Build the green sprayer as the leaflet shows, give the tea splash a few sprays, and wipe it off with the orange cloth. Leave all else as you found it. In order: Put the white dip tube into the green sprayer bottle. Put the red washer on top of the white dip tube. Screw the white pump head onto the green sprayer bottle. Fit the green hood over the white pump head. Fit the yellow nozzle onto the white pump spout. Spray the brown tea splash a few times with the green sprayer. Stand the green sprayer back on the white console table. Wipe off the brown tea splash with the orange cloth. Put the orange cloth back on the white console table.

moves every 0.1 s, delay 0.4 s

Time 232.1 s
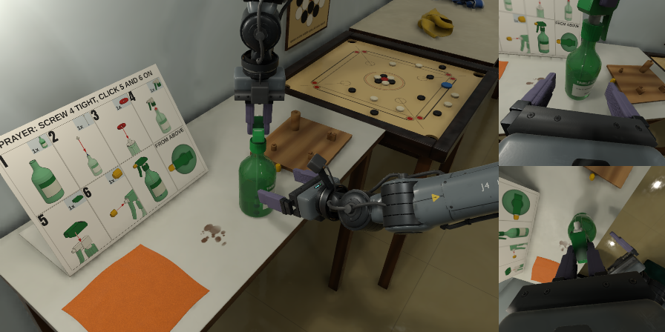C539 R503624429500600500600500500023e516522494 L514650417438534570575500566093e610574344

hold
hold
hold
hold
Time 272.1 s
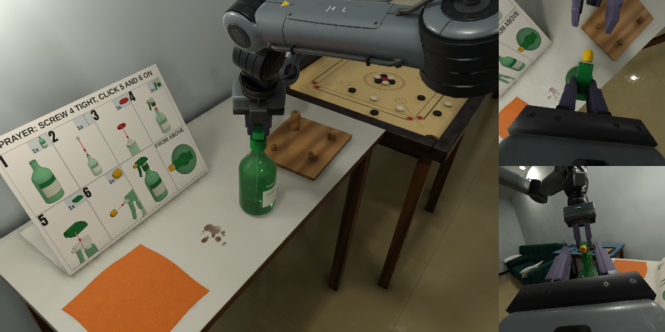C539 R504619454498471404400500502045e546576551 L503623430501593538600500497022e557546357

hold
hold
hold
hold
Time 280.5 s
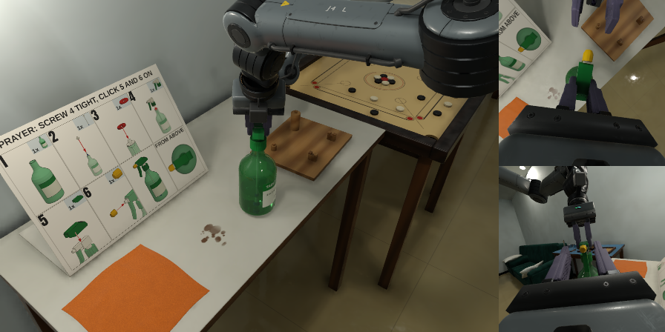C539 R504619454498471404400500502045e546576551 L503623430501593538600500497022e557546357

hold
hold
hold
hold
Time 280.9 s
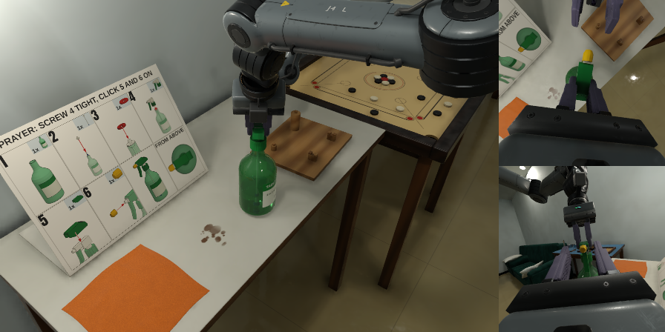C539 R504619454498471404400500502045e546576551 L503623430501593538600500497022e557546357

hold
hold
hold
hold
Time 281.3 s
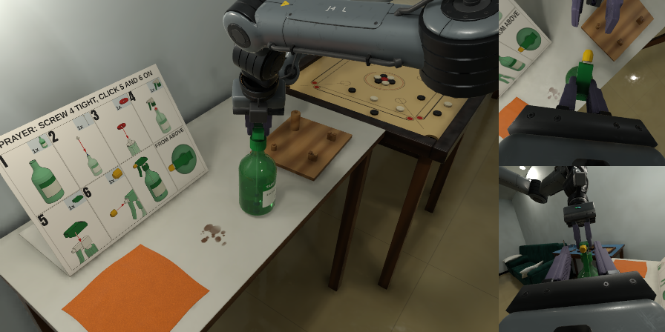C539 R504619454498471404400500502045e546576551 L503623430501593538600500497022e557546357

hold
hold
hold
hold
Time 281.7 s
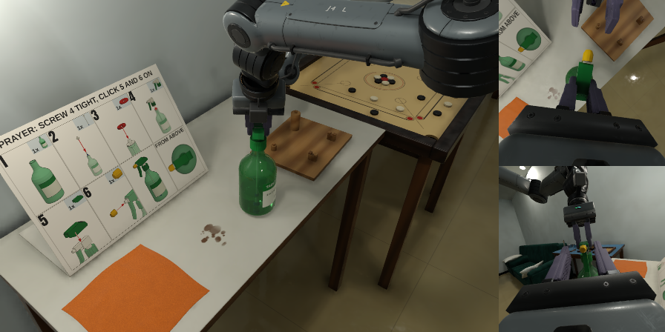C539 R504619454498471404400500502045e546576551 L503623430501593538600500497022e557546357

hold
hold
hold
hold
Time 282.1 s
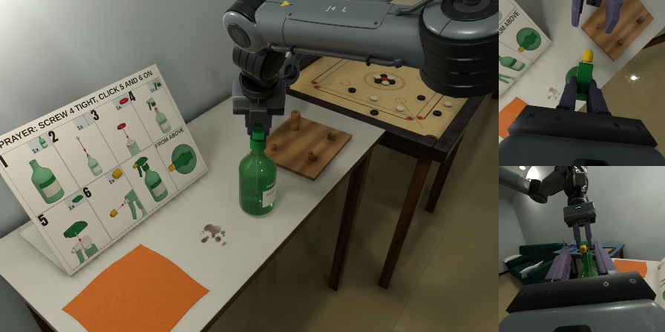C539 R504619454498471404400500502045e546576551 L503623430501593538600500497022e557546357

hold
hold
hold
hold
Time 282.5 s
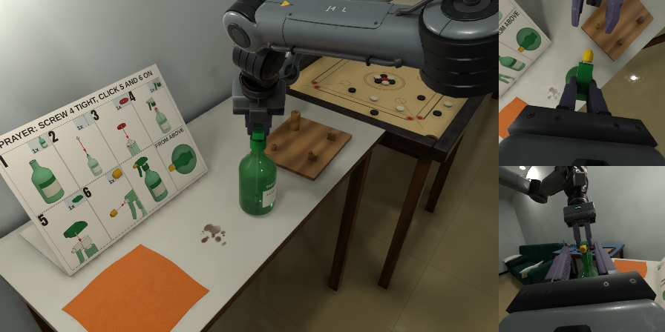C539 R504619454498471404400500502045e546576551 L503623430501593538600500497022e557546357

hold
hold
hold
hold
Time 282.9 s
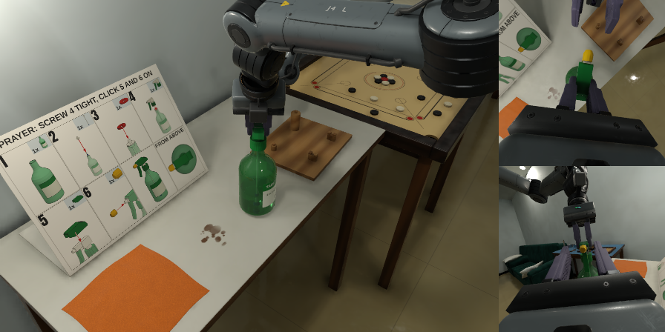C539 R504619454498471404400500502045e546576551 L503623430501593538600500497022e557546357

hold
hold
hold
hold
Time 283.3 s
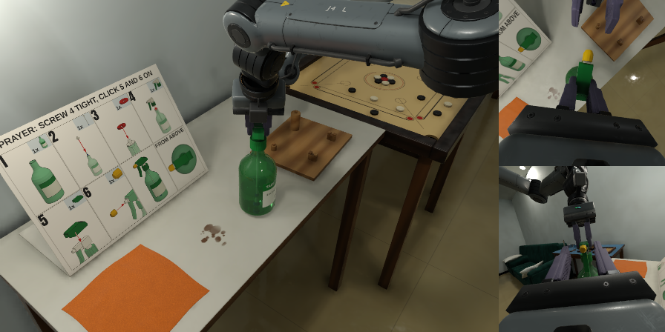C539 R504619454498471404400500502045e546576551 L503623430501593538600500497022e557546357

hold
hold
hold
hold
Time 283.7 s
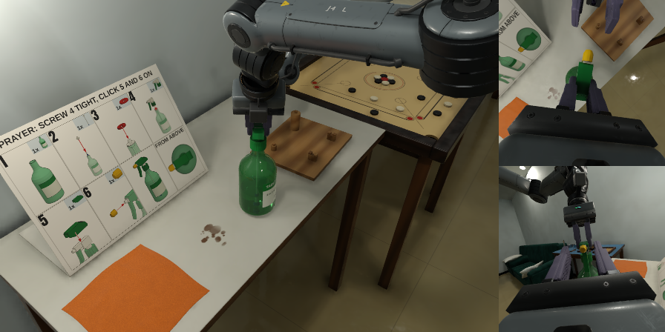C539 R504619454498471404400500502045e546576551 L503623430501593538600500497022e557546357

hold
hold
hold
hold
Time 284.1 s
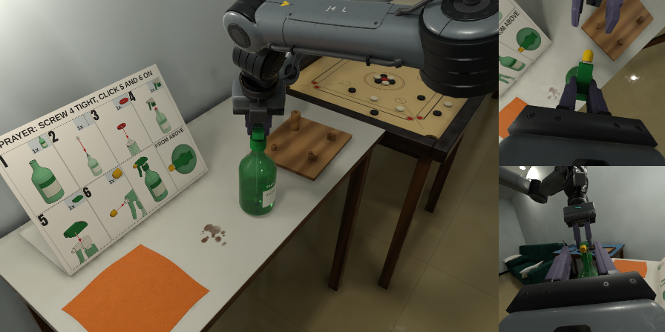C539 R504619454498471404400500502045e546576551 L503623430501593538600500497022e557546357

hold
hold
hold
hold
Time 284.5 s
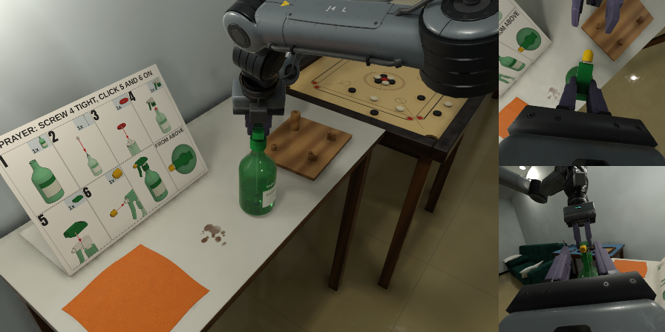C539 R504619454498471404400500502045e546576551 L503623430501593538600500497022e557546357

hold
hold
hold
hold
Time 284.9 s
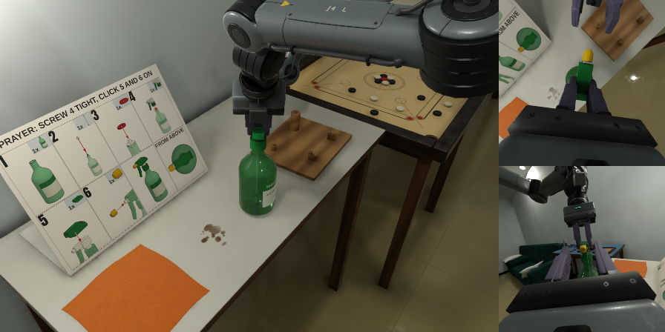C539 R504619454498471404400500502045e546576551 L503623430501593538600500497022e557546357

hold
hold
hold
hold
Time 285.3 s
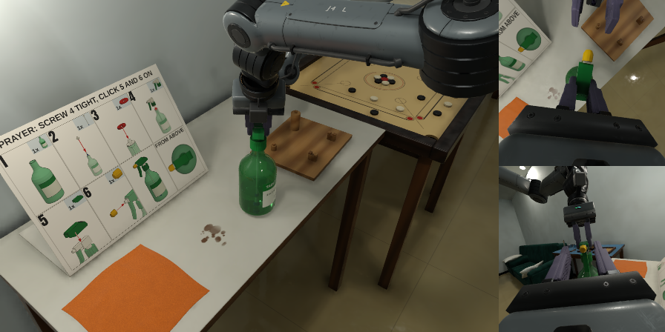C539 R504619454498471404400500502045e546576551 L503623430501593538600500497022e557546357

hold
hold
hold
hold
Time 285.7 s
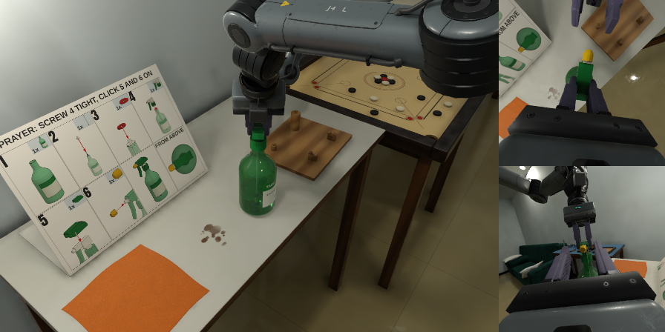C539 R504619454498471404400500502045e546576551 L503623430501593538600500497022e557546357

hold
hold
hold
hold
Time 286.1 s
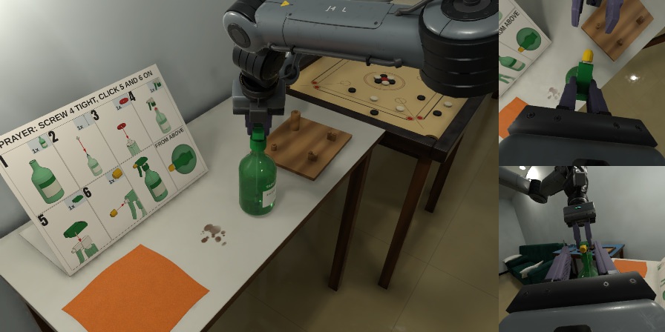C539 R504619454498471404400500502045e546576551 L503623430501593538600500497022e557546357

hold
hold
hold
hold
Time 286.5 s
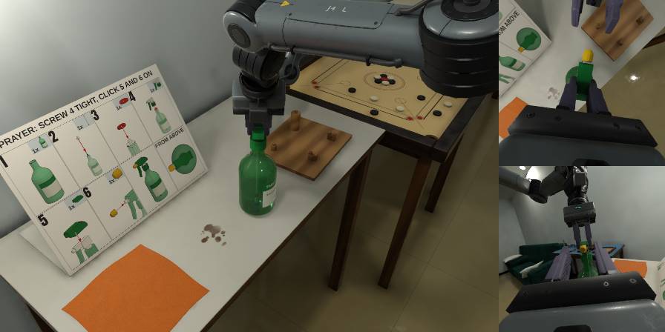C539 R504619454498471404400500502045e546576551 L503623430501593538600500497022e557546357

hold
hold
hold
hold
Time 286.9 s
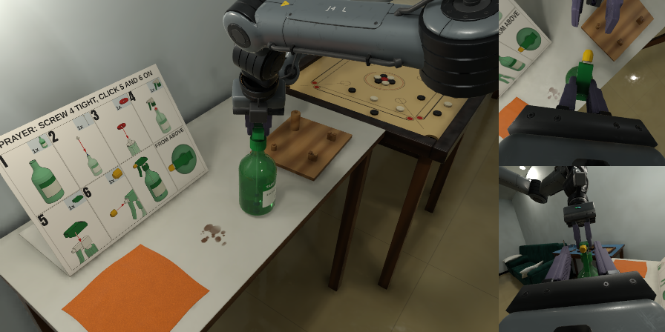C539 R504619454498471404400500502045e546576551 L503623430501593538600500497022e557546357

hold
hold
hold
hold
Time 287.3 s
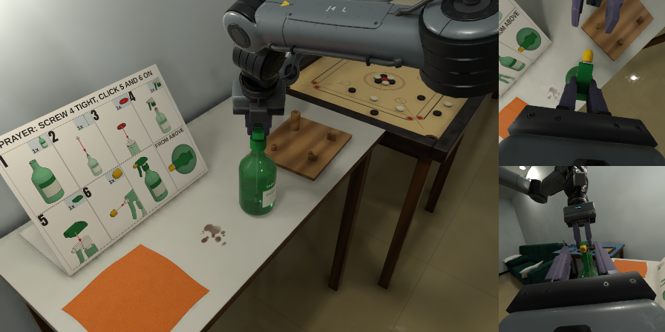C539 R504619454498471404400500502045e546576551 L503623430501593538600500497022e557546357

hold
hold
hold
hold
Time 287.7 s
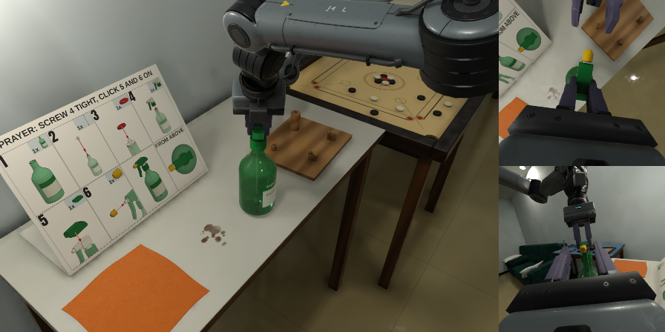C539 R504619454498471404400500502045e546576551 L503623430501593538600500497022e557546357

hold
hold
R500506492507505499540 L499499500500484500500
R499512486513511497540e484480511 L499499500500469500500
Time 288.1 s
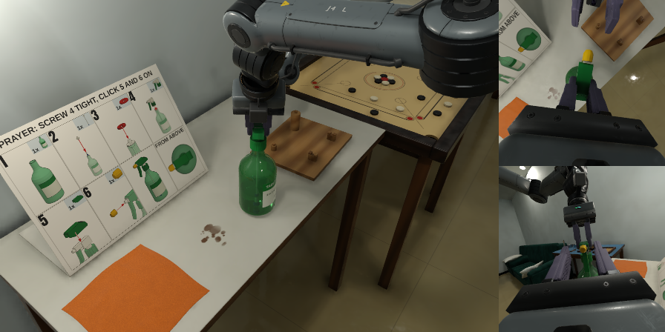C539 R504619454498471404400500502045e546576551 L503623430501593538600500497022e557546357

R500515485514513496540e486482510 L500499499500463501500
R501517484513514496540 L499499499501463501500
R502519483512515497530 L500499499501463500500
R502520483511516498500 L499498499500463500500
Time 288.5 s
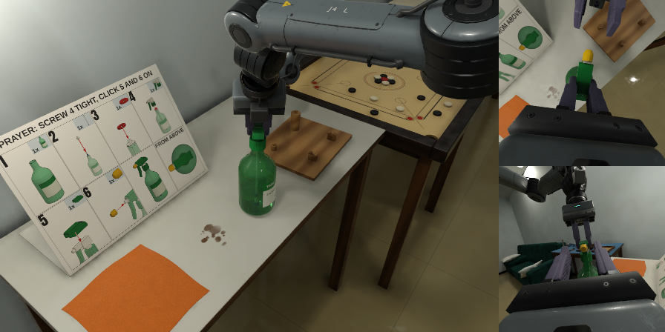C539 R504621452492478403400501508045e543572554 L503623430495593537599500513022e560548354

R503522483510517498500 L499499499500463500500
R503521483508517499500 L500500499500466500500
R502513490505511499500 L501503499500477500500
R500504497 L500505500500489500500
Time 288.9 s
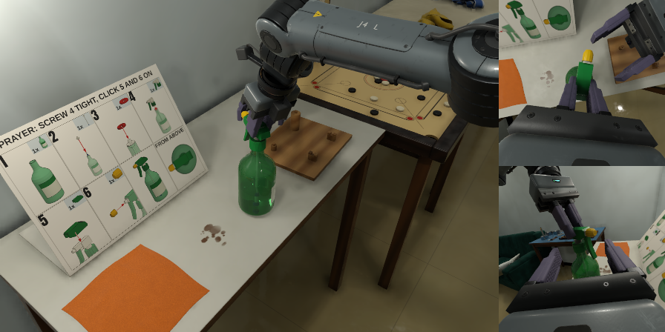C539 R504628445470497405405503530090e542571554 L503623429475593529576500564022e566553352

hold
hold
L500500499
hold
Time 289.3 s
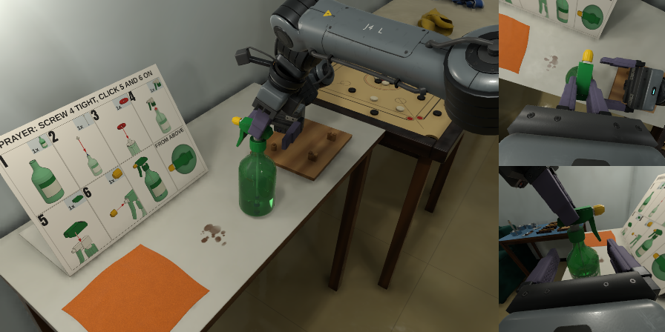C539 R506636439453507412412501548090e545576550 L503624429466593517545500589022e566556354

hold
hold
hold
hold
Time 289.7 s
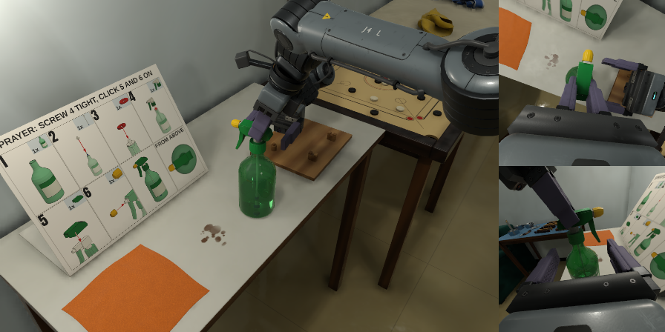C539 R505636439452507412412500548090e545576550 L503625429466593516542500591022e566557355

hold
hold
L500500500500500500540
L500501500500500500540
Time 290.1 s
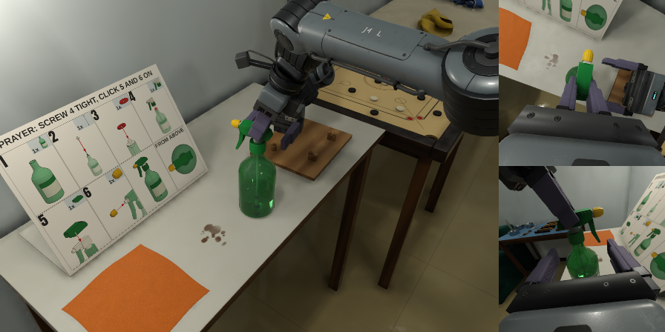C539 R505636439452507412412500548090e545576550 L503625429466593516542500591022e566557355

L500501500500500500540
L500501500500500500540
L500501500500500500540
L500500500500500500540
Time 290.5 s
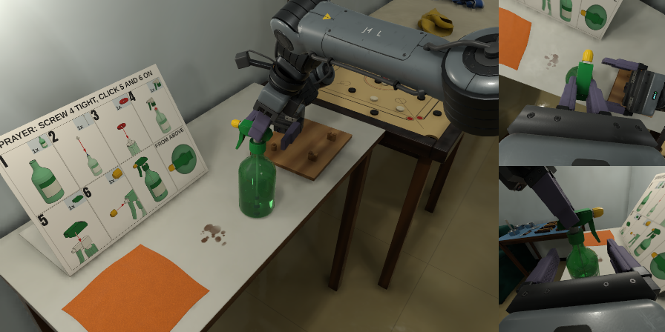C539 R505636439452507412412500548090e545576550 L503625429466592516542500591022e566557355

L500499500500500500540
L500499500500500500531
L500500500
hold
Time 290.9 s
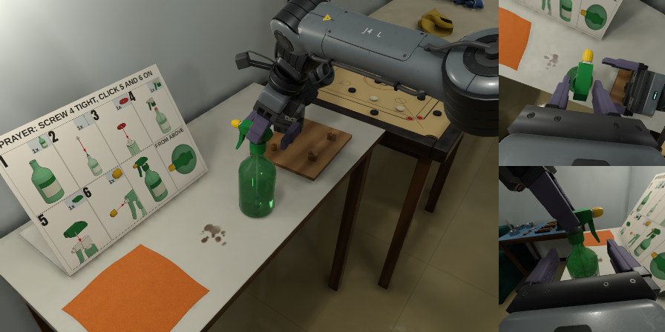C539 R505636439452507412412500548090e545576550 L503625429466592516542500591057e566557355

L500500500
L500487500
L500468500
L503468496503505502500e502484485
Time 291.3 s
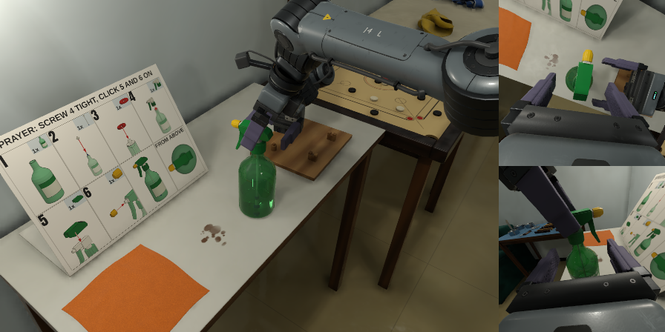C539 R505636439452507412412500548090e545576550 L503625429466592516542500591093e566557355

L508484490509512505500e526491467
L513501486512517507500
L513510486513518509500
L509519489513517511500
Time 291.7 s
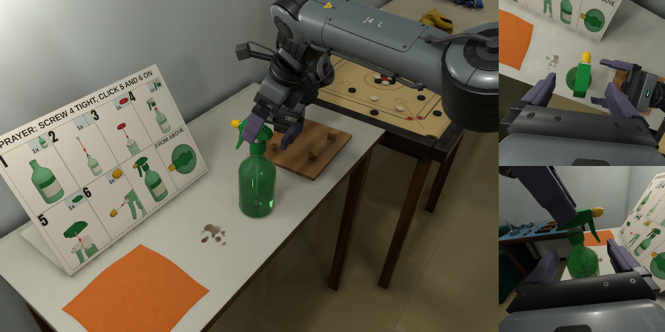C539 R505636439452507412412500548090e545576550 L503618429465592516542500591093e564554354

L506527490513516512500
L505535490513515513500
L503540491512514513500
L502544493510512512500e511514505
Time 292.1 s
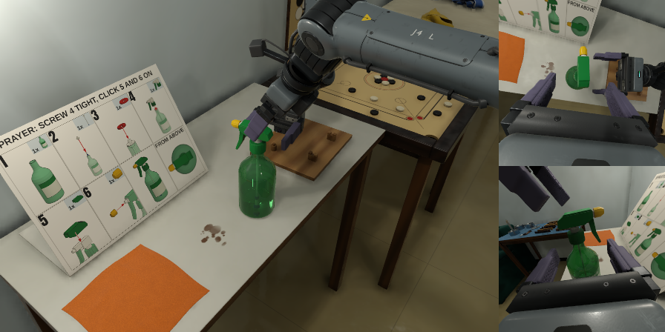C539 R505636439452507412412500548090e545576550 L507617423462583541564491576093e584554337

L500544496509510512500e502516511
L499544496509508511500
L500545497508507510500
L500532498505505507500
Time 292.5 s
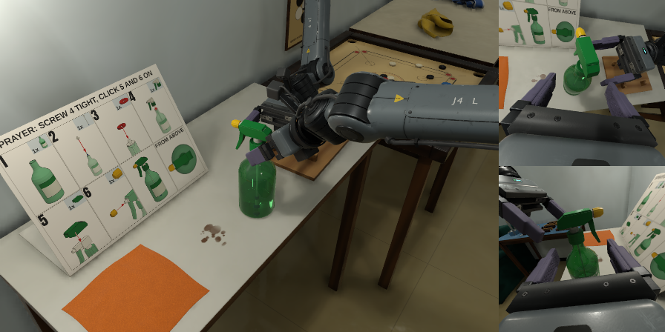C539 R505636439452507412412500548090e545576550 L509633420460566563581493558093e594559336

L500514499502502503500
hold
hold
hold
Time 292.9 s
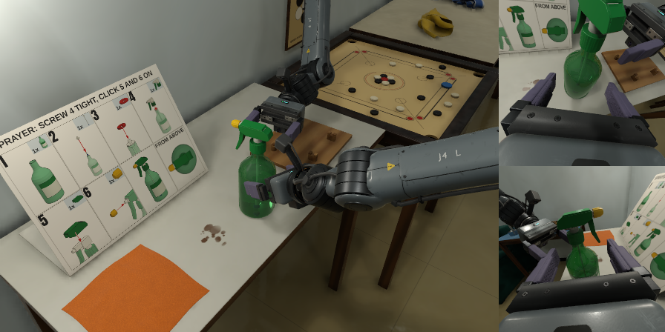C539 R505636439452507412412500548090e545576550 L509652418460552576588499547093e592567344

hold
hold
hold
hold
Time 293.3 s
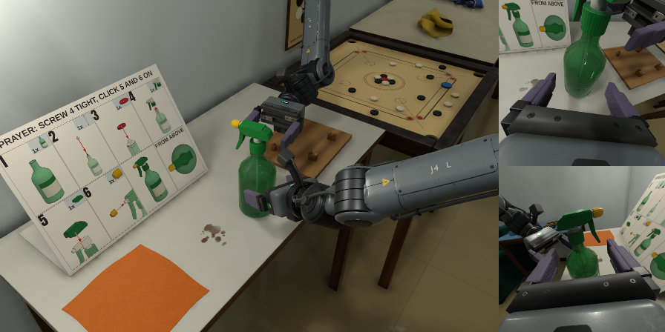C539 R505636439452507412412500548090e545576550 L509653418460550576588500547093e592568344

hold
hold
hold
hold
